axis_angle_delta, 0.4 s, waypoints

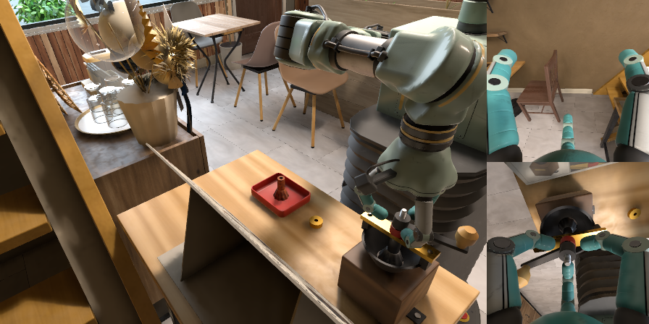R 428 155 166, 0 0 -100, -62 -79 0, 38, tips 0 -27 132, 23 14 132, -23 14 133. L 399 508 381, 99 14 -7, 15 -89 43, 142, tips 0 82 147, 71 -41 147, -71 -41 147. Base. Camera 802 324 540, -43 -70 -57, -82 56 -7

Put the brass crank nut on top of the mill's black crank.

right position: -0.2 -0.9 5.5; rotation: -0.04 0.03 1.00 2.1; gripper: 3.9; thumb: 0.0 0.0 0.0; index: 0.1 0.1 0.0; middle: 0.0 0.0 0.0
left position: 0.0 0.0 0.0
base: 0.0 0.0 0.0
